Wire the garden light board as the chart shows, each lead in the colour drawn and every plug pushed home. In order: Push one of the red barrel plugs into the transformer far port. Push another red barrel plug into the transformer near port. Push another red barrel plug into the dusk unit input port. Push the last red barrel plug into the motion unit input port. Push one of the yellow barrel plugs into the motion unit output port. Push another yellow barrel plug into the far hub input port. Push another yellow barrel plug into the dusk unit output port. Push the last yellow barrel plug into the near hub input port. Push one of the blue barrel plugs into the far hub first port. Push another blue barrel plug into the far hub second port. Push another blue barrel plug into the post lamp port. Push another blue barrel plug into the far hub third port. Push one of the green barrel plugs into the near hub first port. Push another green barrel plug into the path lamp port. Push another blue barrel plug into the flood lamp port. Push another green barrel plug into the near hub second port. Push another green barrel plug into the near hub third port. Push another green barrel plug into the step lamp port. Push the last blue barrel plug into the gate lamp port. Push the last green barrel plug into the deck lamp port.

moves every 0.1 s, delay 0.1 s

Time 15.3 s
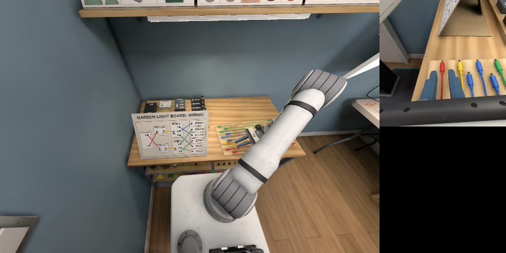C553 R573677346417554486483499599019e595560330

hold
hold
hold
R490506497
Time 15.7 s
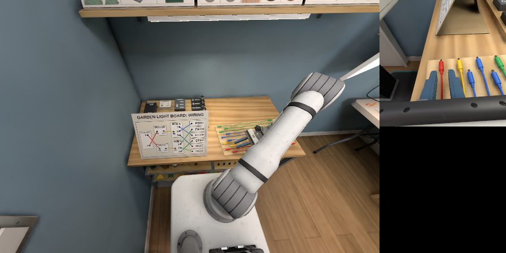C553 R572678346416553487485500599019e596561330

R480513494501501500500
R476515493
R479513494
R485511496500501499500
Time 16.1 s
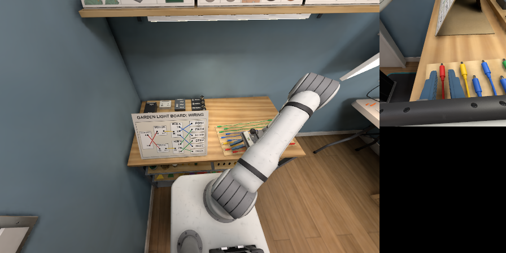C553 R565683344416553489486500599019e596563332

R490511498
R494510498
R495510499
R497506500
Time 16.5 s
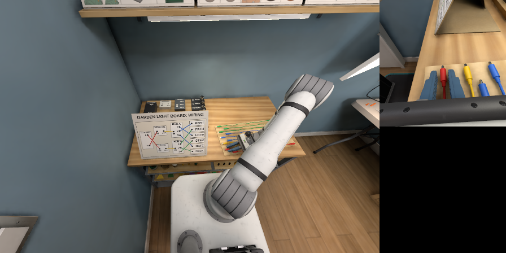C553 R561687343416553489487500599019e595566335

hold
R500504500500500500481
hold
hold
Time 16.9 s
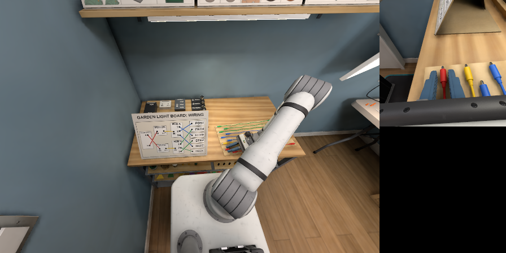C553 R561687344415552489487500599016e596566335

hold
hold
hold
hold
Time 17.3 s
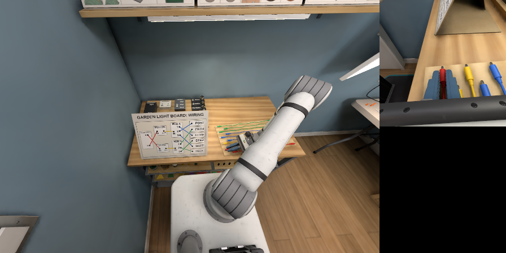C553 R561687344415552489487500599011e596567335

hold
R500498500
R501491500501500499500
R503482500
R506475500502500499500
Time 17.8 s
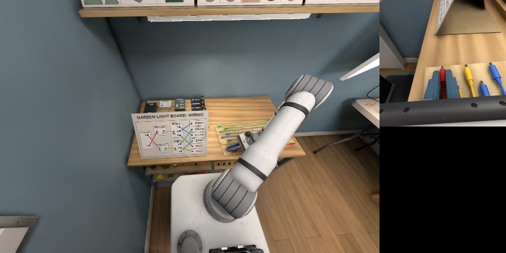C553 R561686343416553489487500599011e595565334

R509469501503499498500
R512463502505499497500
R517457503508499497500
R521451503510499496500
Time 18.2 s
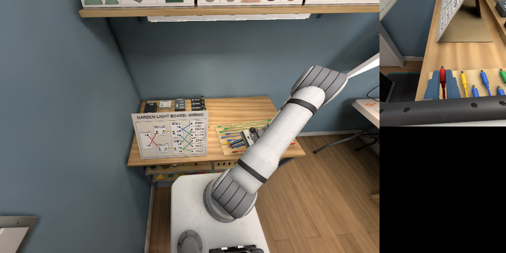C553 R564674344417556491487496599011e592554328

R528445503512498495500
R533441504514497494500
R540440505518495492500
R546442506520494490500
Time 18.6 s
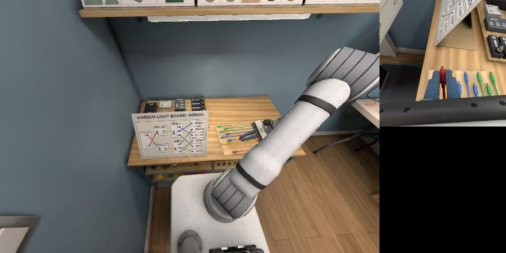C553 R577650345423563500482478596011e582533311

R553446507522493488500
R557450507524492487500
R560452508525490486500
R559453509526489486500
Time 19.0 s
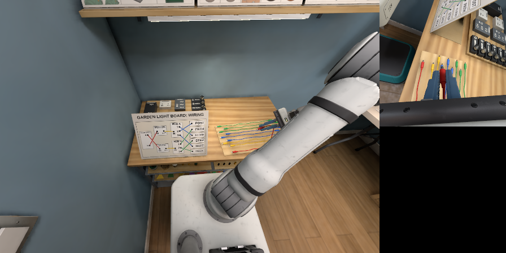C553 R595631347433573513470457585011e578527301

R553454510526488486500
R545455511527488487500
R531457513526487488500
R518461514524487489500
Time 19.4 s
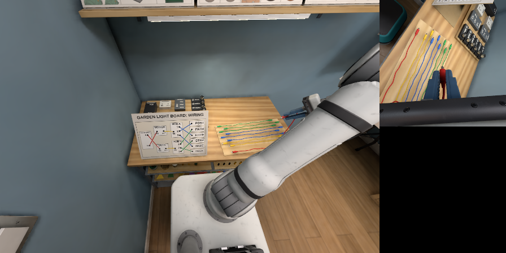C553 R619610351445577533445437554011e577524293

R503464516521487490500
R489466517519488492500
R472468519517488495500
R458471521515489497500
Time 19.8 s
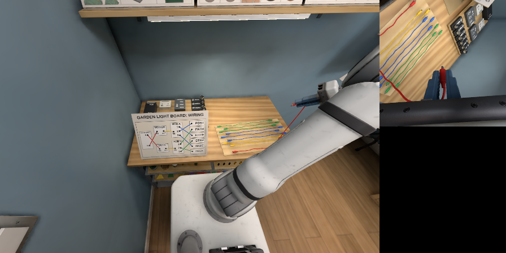C553 R619596358448573545429434524010e571520291

R445476523512490499500
R436481523510491500500
R429486524508492500500
R425490526507493501500
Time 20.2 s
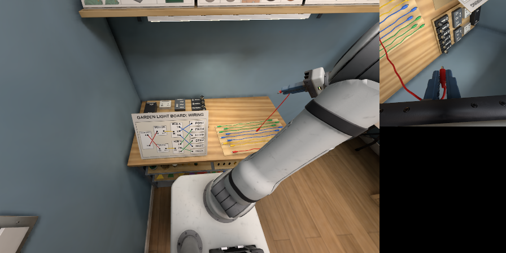C553 R600587366444567549425434505010e561516289

R423492526507493501500
R423493526506494501500
R424493526506494501500
R424494527506494501500
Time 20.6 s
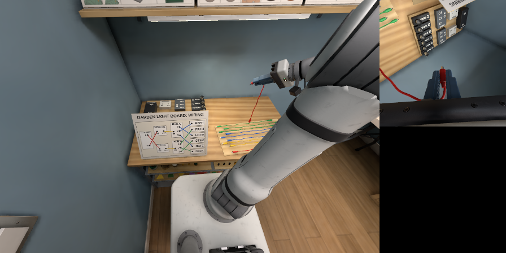C553 R569584377439562549426434492010e547513285

R424495528506494501500
R424495529506494501500
R425495530506494501500
R428497532506495501500
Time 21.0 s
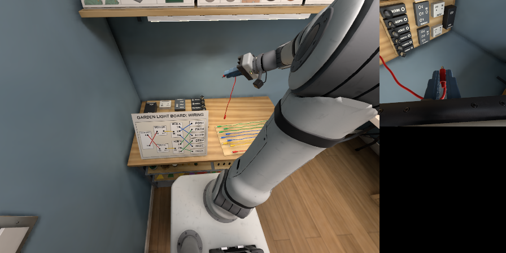C553 R539582389435558548427435480011e540512283

R432500536505496501500
R436502539504496501500
R442505540504496501500
R449507540504496501500
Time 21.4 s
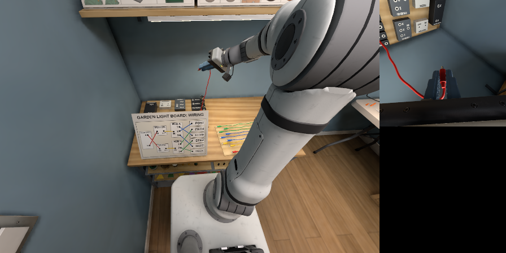C553 R512581403431555548429436470011e537513291

R457508538
R465509537502498501500
R473509533
R479509529502499500500
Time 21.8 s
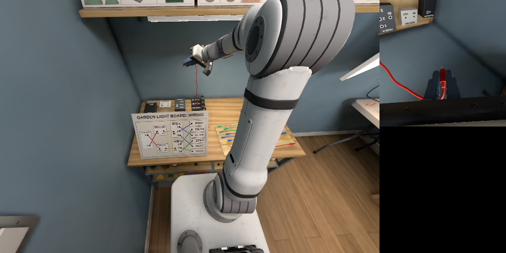C553 R494584418428552546431437465011e534517306

R486508524
R492508519
R496506514
R499503509
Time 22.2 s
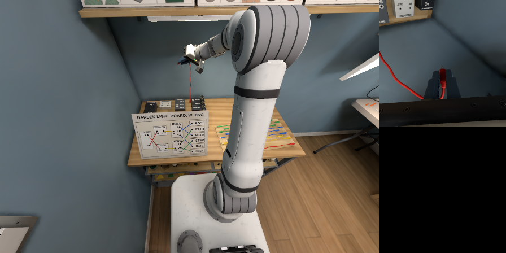C553 R487588429428552546431438463011e532522317

R500501504
hold
hold
hold
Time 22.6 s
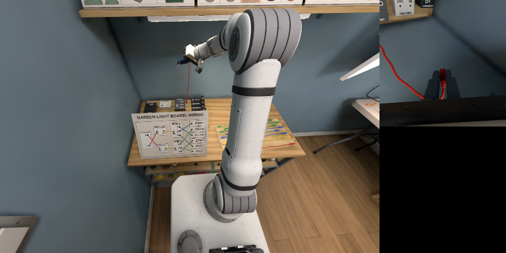C553 R487588431428551547431438463011e532523318

hold
hold
hold
hold
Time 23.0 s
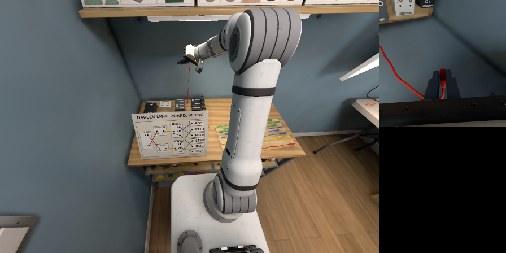C553 R487588431428551547431438463011e532523318

hold
hold
hold
hold
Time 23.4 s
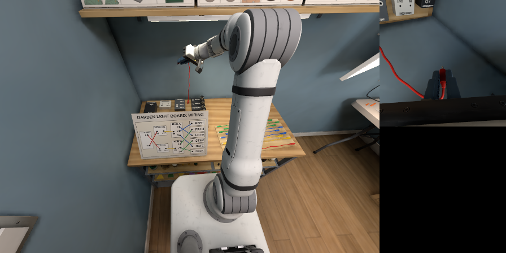C553 R487588431428551547431438463011e532523318

hold
hold
hold
hold
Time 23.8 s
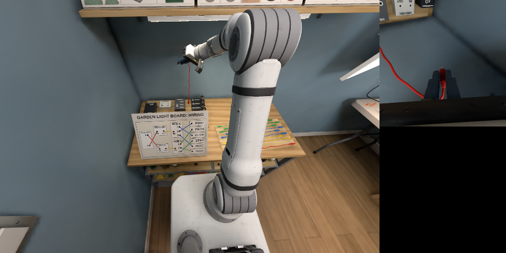C553 R487588431428551547431438463011e532523318

hold
hold
hold
hold
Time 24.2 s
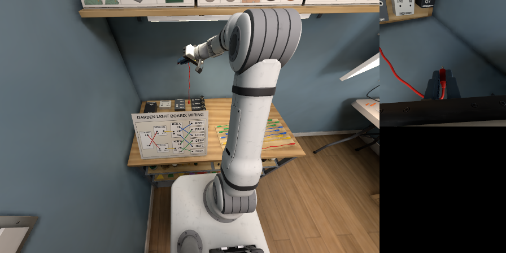C553 R487588431428551547431438463011e532523318

hold
hold
hold
hold
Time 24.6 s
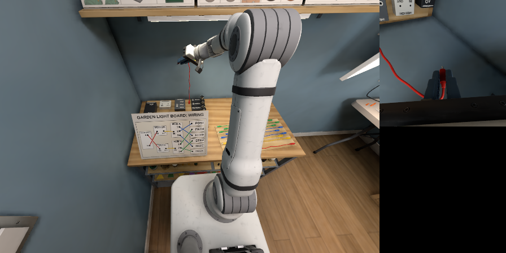C553 R487588431428551547431438463011e532523318

hold
hold
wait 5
R502499499
R504498497
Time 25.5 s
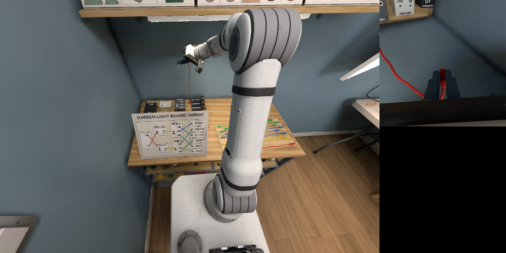C553 R487588431428551547431438463011e532523318

R508496495
R511495494
R513496494
R515497494
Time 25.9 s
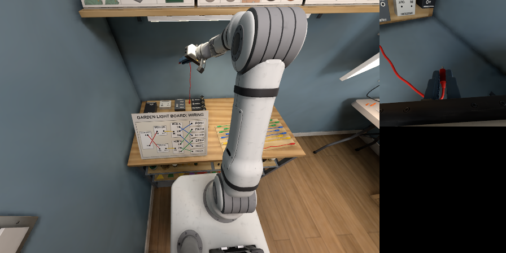C553 R490587429428551547431438463011e533522316

R516497494
R516496493
R515497493499500500500
R515497493
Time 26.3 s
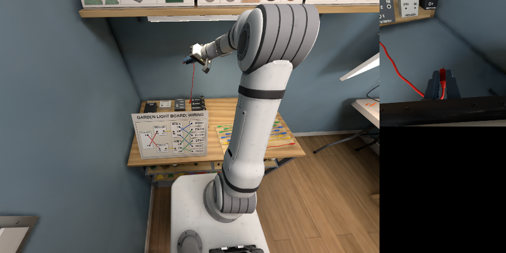C553 R497586426428551547431437463011e536521313

R514498494
R511500495
R504510498
R496519501500499499500
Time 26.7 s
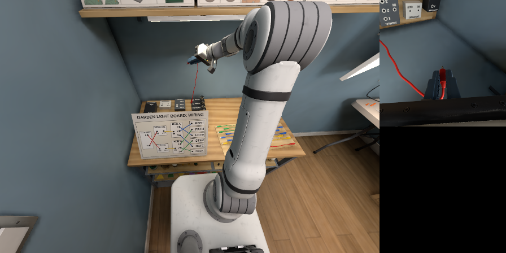C553 R502585424428552546431437464011e537520311

R488524503500499498500
R483523503501500498500
R474520501501500497500
R466519502501499496500
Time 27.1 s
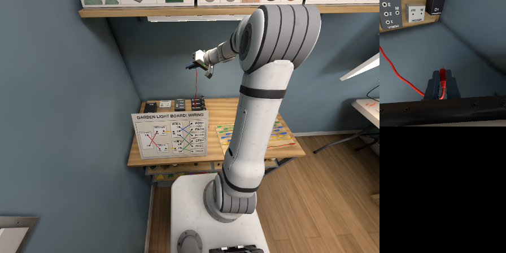C553 R498593425429553546430439463011e536522315

R454521503502498495500
R445525504502497494500
R442530504503496492500
R443533504504496490500
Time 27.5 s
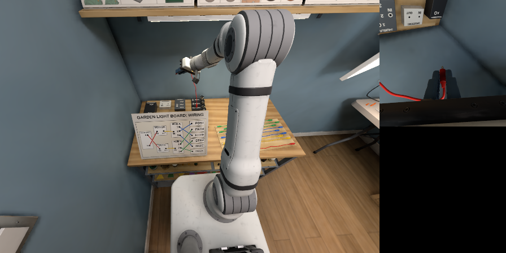C553 R478604427432558545427445459011e526525321

R446538505504495489500
R448541505504494488500
R451544506504493486500
R453546506504492485500
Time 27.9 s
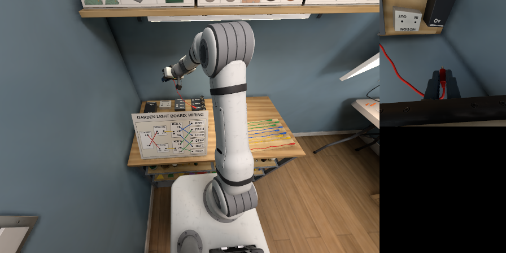C553 R459617429437565543423458452011e517531327

R455547506504492484500
R457550507504492483500
R460551507504491482500
R465552506503491481500
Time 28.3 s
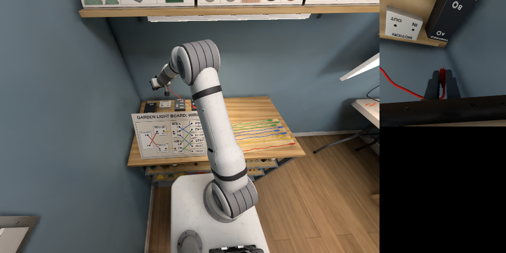C553 R440636432448576540422478441011e503543336

R473549504503494484500
R481544502502496488500
R489535500501498493500
R494525500501499496500
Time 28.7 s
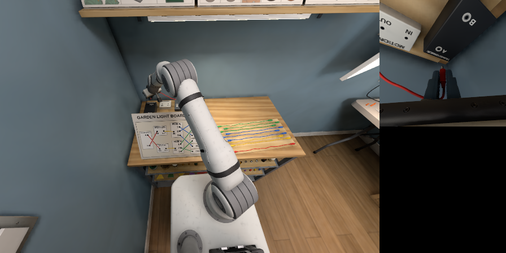C553 R429656434462584538425497433011e490558343

R498513500
hold
hold
hold
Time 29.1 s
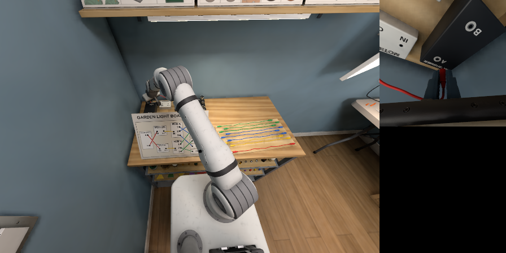C553 R427663434465585539426500433011e488563344

R500500500
hold
hold
hold
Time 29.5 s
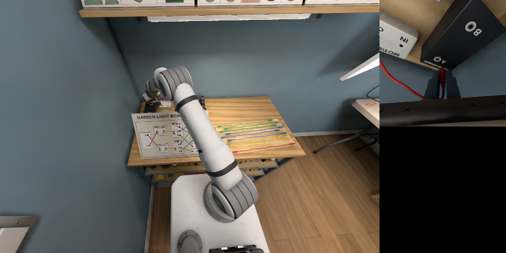C553 R427663434465585539426500433011e488563345

hold
hold
hold
R501500500
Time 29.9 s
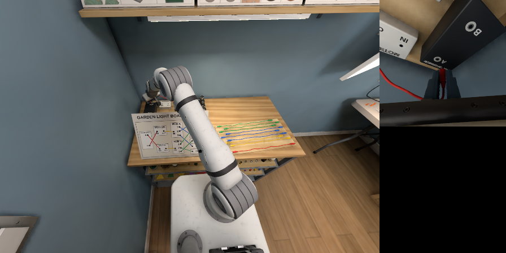C553 R427663434465585539426500433011e488563345

R503503502
R505506503
R505508504
R504509503
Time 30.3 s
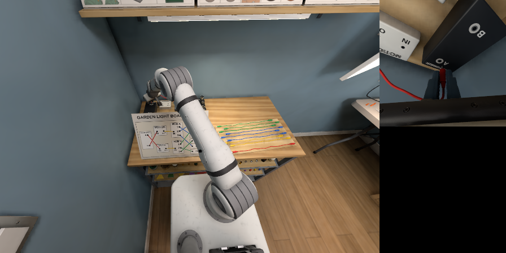C553 R428665435465585538426500433011e488564345

R502509501
R501509500
R500509499
R500511499
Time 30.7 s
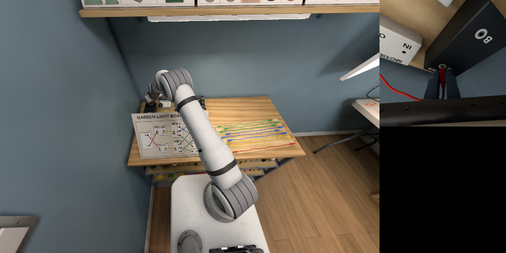C553 R429668435465585539426500433011e488566347

R501513499
R501515499
R500515499
R500512500
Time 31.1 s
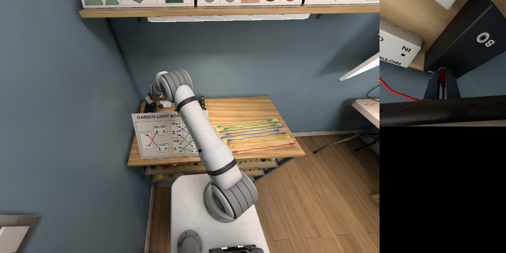C553 R429671436464584540426500433011e487567348

R500506499
R501502499
hold
hold
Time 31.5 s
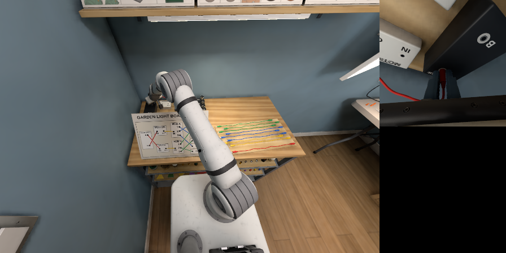C553 R429671435464585539426500433011e488567347

R501501499499500500510
R501497499500500500509
R505485495
R511470490499501500500
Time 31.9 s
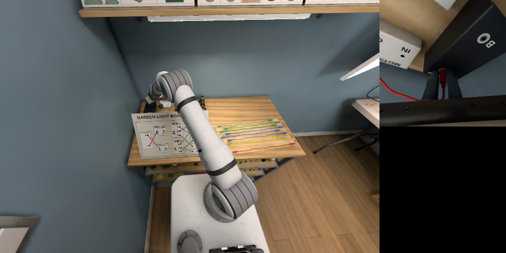C553 R429670435464585539426500433018e488567347

R524458484495505502500
R537456481490509503500
R550462480484514505500
R559471481480518506500
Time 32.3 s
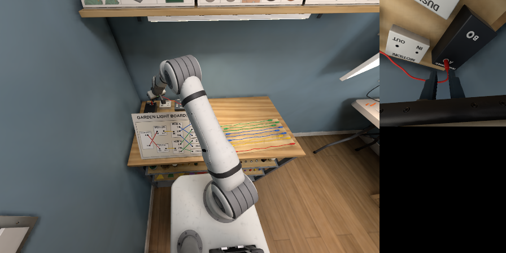C553 R440654429465587535421492440020e494553341

R565481482478519507500
R567487483479519507500
R568492483479519507500
R568494483479519506500
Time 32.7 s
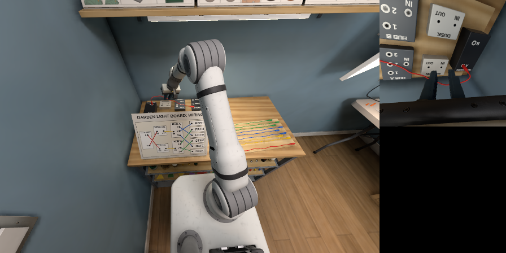C553 R465647421462591519410470468020e509542338

R568495484479518506500
R568496483479518507500
R567496482480519507500
R567498480479519507500
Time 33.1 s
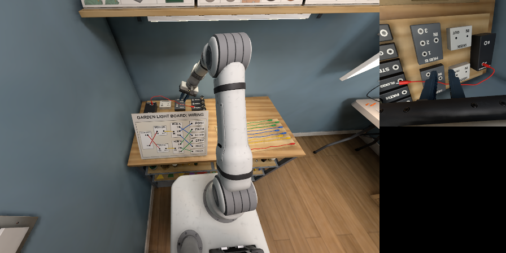C553 R492645414456590504410456502020e524537337

R565500476479519507500
R564504472479519507500
R561507467480518506500
R558510463480518506500
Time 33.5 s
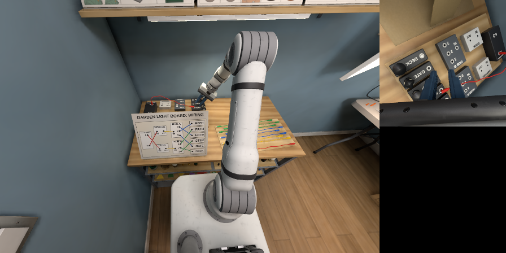C553 R517645403447584493420453537020e539536336

R555512460480518506500
R554514459480518507500
R553515458480517507500
R553515458480517506500
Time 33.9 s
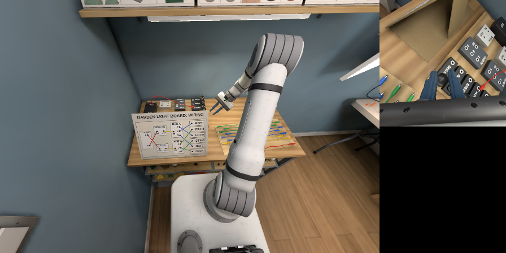C553 R541650385435574485440461570020e557539335

R553515458480517506500
R552517457481517506500
R550520457482517506500
R548524457483515505500
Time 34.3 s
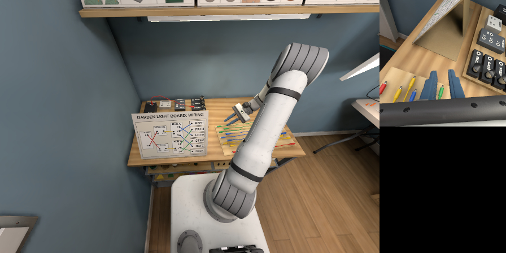C553 R559656370426565484460476588020e570542333

R544530456485514505500
R541534457486512504500
R535536459488510504500
R529535464491508503500
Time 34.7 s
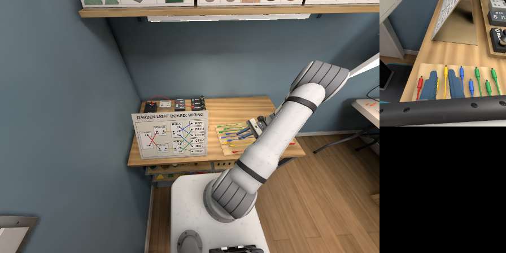C553 R576667353418556487479492597020e589552329

R521529472494505502500
R514520481496503500500
R507511490497501500500
hold
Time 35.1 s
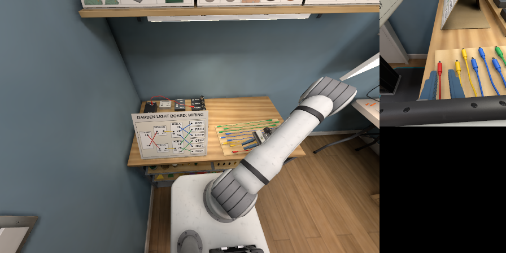C553 R583678342416553488486500599020e601562326

R500500500500500500500
hold
hold
R490506497
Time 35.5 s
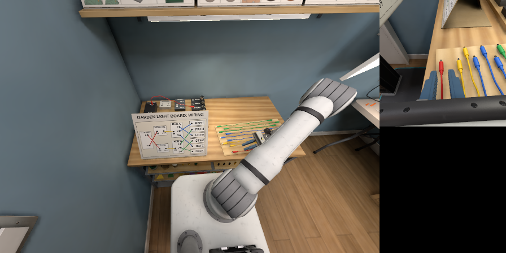C553 R584678342416553488486500599020e602563325

R480512495
R476514494
R479512495500501499500
R485511496
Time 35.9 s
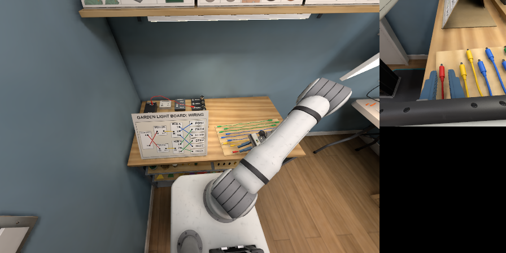C553 R577682340416553488486500599020e602564327

R490510497
R494510498
R496509499
R498506500
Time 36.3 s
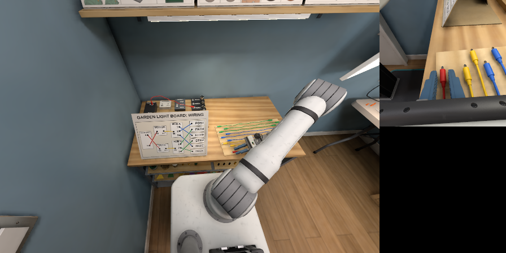C553 R572686339416553489487500599020e601566329

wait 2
R499501500500500500481
hold
R500501500
hold
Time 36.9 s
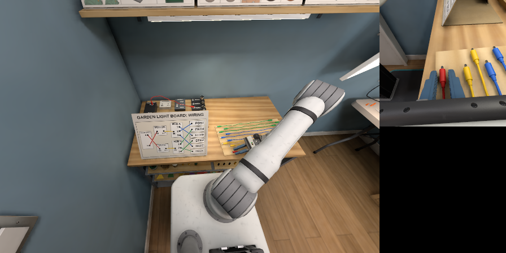C553 R572687339416553489487500599019e602567330

hold
hold
hold
hold
